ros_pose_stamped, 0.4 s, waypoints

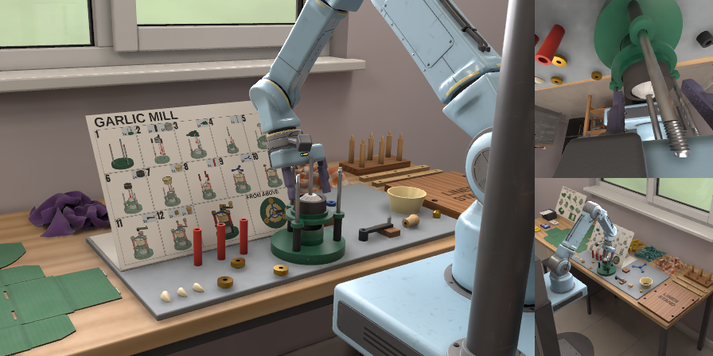R 488 73 894, -38 -1 -93, 4 -100 0, 71. Base. Camera -412 693 1252, 81 -50 -29, -52 -85 1
pose: {position: {x: 0.4876, y: 0.0729, z: 0.8944}, orientation: {x: 0.981, y: 0.019, z: -0.193, w: 0.002}}
gripper: {position: 0.0715}
base: {forward: 0.0000, left: 0.0000, turn_left: 0.000}

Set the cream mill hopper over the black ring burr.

pose: {position: {x: 0.5145, y: 0.0287, z: 0.9437}, orientation: {x: 0.986, y: 0.025, z: -0.162, w: 0.035}}
gripper: {position: 0.0188}
base: {forward: 0.0000, left: 0.0001, turn_left: 0.000}
